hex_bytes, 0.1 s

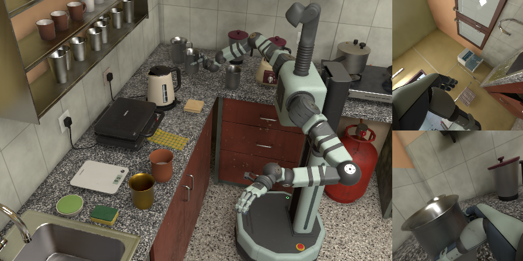R 5 1092 2194, -85 32 41, 44 -1 90, 81, tips 12 -14 102, 16 81 107, 2 80 106, -11 79 103. L 171 1011 896, -44 65 -62, 37 76 53, 81, tips 13 10 103, 18 -89 104, 3 -90 105, -11 -90 102. Camera 1220, 1 60 80, 100 -1 0

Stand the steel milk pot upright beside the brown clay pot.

7C971A73D8C27F97BA298800800800800800800800800800800800800800800800800800800000800800800800800800800800800800800800
